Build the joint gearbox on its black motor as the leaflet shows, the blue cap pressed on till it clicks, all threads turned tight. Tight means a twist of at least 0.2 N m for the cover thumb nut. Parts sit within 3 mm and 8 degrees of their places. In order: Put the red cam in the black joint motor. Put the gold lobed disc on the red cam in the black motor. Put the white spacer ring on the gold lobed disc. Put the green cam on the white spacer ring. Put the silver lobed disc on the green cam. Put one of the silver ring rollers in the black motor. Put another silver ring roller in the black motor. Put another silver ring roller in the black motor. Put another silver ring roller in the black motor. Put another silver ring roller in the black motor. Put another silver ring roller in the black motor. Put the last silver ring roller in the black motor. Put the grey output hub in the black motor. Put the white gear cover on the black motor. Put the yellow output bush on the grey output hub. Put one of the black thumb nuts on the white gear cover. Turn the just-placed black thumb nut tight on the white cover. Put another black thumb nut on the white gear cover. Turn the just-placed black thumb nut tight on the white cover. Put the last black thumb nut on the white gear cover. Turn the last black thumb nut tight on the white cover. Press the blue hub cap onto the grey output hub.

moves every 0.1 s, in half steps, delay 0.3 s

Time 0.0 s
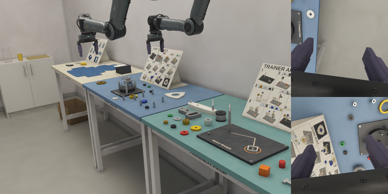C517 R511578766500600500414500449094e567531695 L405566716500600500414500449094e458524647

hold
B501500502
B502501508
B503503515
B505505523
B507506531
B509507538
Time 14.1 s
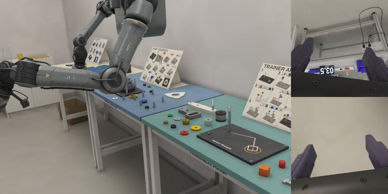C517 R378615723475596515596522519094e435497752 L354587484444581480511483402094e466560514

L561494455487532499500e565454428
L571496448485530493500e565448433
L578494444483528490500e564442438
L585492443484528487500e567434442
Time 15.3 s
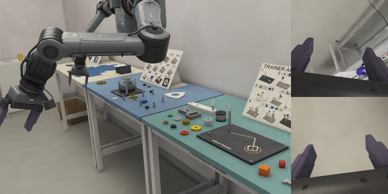C517 R378615723475596515596523519094e435497752 L397578456447585496445462426094e506522474

L580464481496520476500e521412495
L576464486496518476500
L570464488497514478500
L566464493500514478500e509428506
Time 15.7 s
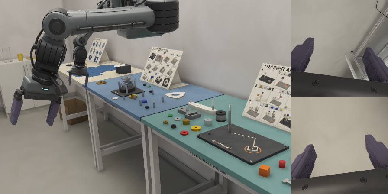C517 R378615723475596515595523519094e435496752 L416571449461592498427468439094e513502470

L558464496500512478500e503432508
L554464497499510481500e500438510
L549468500500508483500e496440512
L542468500500508486500e495444513
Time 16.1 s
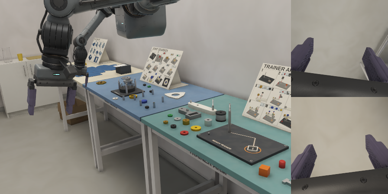C517 R378615723475596515596523519094e435496752 L430564447475597499417478448094e516483471

L536472502500506486500e494454512
L528476502501506487500e492462510
L524480503500504490500e494468509
L518482502500502493500e496474508
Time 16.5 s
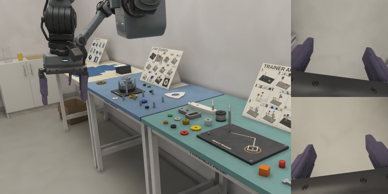C517 R378615723475596515596522519094e435497752 L441557446489599500411490455094e516470473

L513488501501502494500e495482506
L508494502
hold
L500498500499500498500
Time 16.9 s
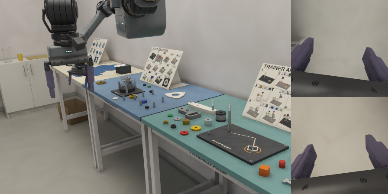C517 R378615723474596515595523519094e435496752 L448551447498600500409498459094e514462475

hold
hold
hold
L500502500
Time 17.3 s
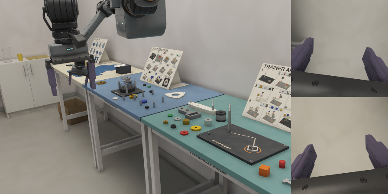C517 R378615723475596515596522519094e435497752 L449550447500600500409500459094e514461476

L500504500
Re504504502 L500508500e500508500
R500498500e507508503 L500512500e500512500
Re509510503 L500516500e500516500
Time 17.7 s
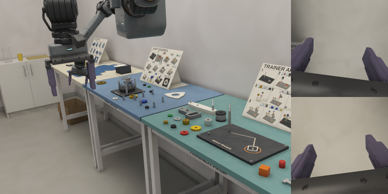C517 R378615723474596515595523519094e435497752 L449550447500600500409500459094e514461476

Re509510503 L500518500e500518500
Re509512503 L500522500e500524500
Re511514505 L500526500e500526500
Re512518504 L500528500e500528500
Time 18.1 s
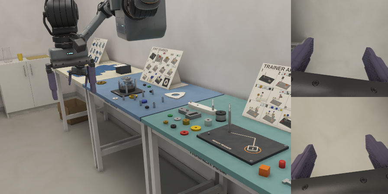C517 R378615723474596515595523519094e437498752 L449553447500600500409500459094e514464476

Re513520505 L500530500e500532500
Re515522504 L500534500e500536500
Re515524504 L500536500e500536500
Re515524504 L500538500e500536500
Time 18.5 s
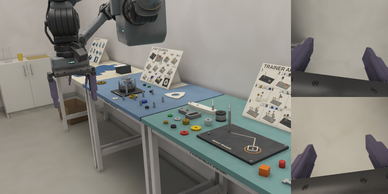C517 R378615723474596515595523519094e439501753 L449559447500600500409500459094e514469476

Re514524503 L500540500e500538500
Re514526503 L500542500e500540500
Re515530504 L500544500e500542500
Re515532504 L500544500e500542500
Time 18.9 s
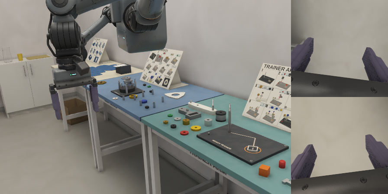C517 R378615723474596515595523519094e442506754 L449567447500600500409500459094e514477476

Re514532503 L500544500e500542500
Re514532503 L500544500e500544500
Re514534503 L500544500e500544500
Re513536501 L500544500e500544500
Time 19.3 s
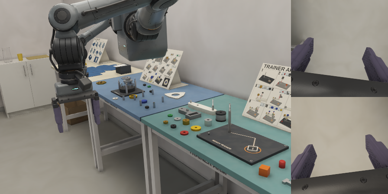C517 R378615723474596515595523519094e446513755 L449578447500600500409500459094e514487476

Re511538502 L500542500e500542500
Re511536502 L500540500e500542500
Re508536502 L500540500e500542500
Re508538502 L500538500e500540500
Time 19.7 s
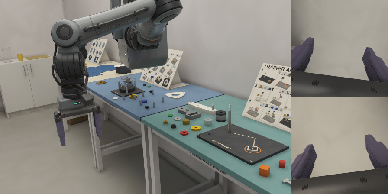C517 R378615723474596515595523519094e449520755 L449586447500600500409500459094e514497476

Re507536500 L500536500e501536502
Re506538501 L500534500e501536502
Re506538501 L500530500e501536502
Re503530501 L500526500e501530502
